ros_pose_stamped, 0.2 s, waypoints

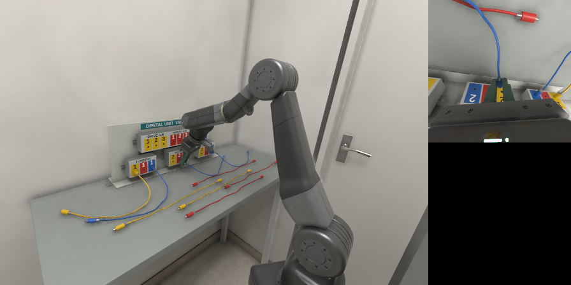R 588 316 917, 26 33 -91, -78 62 0, 11. Base. Camera -254 387 1298, 92 -23 -31, -22 -97 8
pose: {position: {x: 0.5884, y: 0.3160, z: 0.9173}, orientation: {x: -0.425, y: 0.879, z: 0.094, w: 0.193}}
gripper: {position: 0.0115}
base: {forward: 0.0000, left: 0.0000, turn_left: 0.000}

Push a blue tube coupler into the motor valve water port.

pose: {position: {x: 0.6137, y: 0.2815, z: 0.9176}, orientation: {x: -0.303, y: 0.929, z: 0.067, w: 0.203}}
gripper: {position: 0.0004}
base: {forward: 0.0004, left: 0.0003, turn_left: -0.001}
